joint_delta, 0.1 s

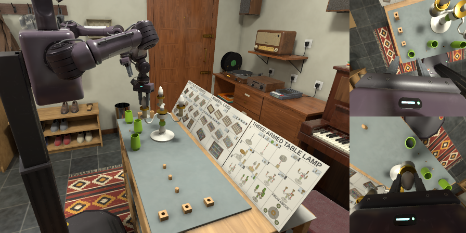R joints 107 4 -115 88 -67 17 -41, 468 27 276, 0 0 -100, -57 82 0, 33. L joints 121 63 -120 94 -76 14 88, 530 361 369, 17 -11 -98, -53 -85 0, 46. Torso joints 878. Base. Camera -22 -1033 714, 50 76 -41, 84 -55 1

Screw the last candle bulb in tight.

R490500512496483486580467 L500500500500500500500500 B500500500
